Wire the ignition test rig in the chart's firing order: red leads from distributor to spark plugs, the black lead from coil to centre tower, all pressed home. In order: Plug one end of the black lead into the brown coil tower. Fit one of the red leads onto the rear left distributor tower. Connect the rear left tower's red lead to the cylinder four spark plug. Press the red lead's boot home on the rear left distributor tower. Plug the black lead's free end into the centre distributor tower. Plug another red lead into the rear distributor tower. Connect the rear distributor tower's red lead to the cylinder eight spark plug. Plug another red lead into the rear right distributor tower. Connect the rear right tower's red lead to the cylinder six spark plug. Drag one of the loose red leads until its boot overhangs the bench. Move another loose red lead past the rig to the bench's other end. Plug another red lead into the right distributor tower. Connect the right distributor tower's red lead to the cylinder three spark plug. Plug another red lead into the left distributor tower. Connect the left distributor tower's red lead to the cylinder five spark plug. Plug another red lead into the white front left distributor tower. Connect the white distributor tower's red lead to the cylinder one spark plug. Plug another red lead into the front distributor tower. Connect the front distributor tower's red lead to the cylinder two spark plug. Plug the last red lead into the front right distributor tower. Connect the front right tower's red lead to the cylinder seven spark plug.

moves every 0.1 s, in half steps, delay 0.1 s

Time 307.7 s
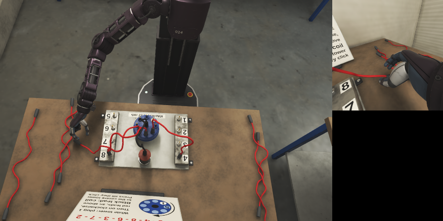C564 R420788352530572437413493451033t513517604i520562605m506563605r492534556l482533550e438738454

Re479462488
Re482464487
Re484464486
Re487466485
Re490468484
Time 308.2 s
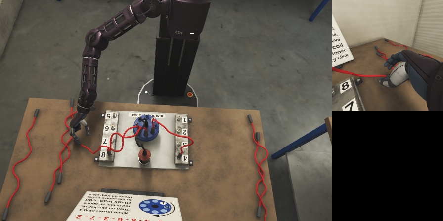C564 R420788352530572437413493451033t513517604i520562605m506563605r492534556l482533550e434731452

hold
Re497486492
hold
hold
hold
